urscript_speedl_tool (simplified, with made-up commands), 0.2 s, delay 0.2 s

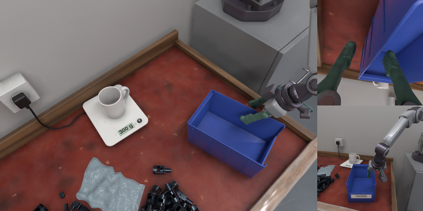R 243 606 364, -42 88 23, -56 -5 -83, 52. Camera 716, -5 83 55, 100 6 0

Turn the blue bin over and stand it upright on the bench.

speedl(in_tool([-0.076, 0.007, -0.169, 0.00, 0.00, 0.02]), a=5)
rq_move(1)
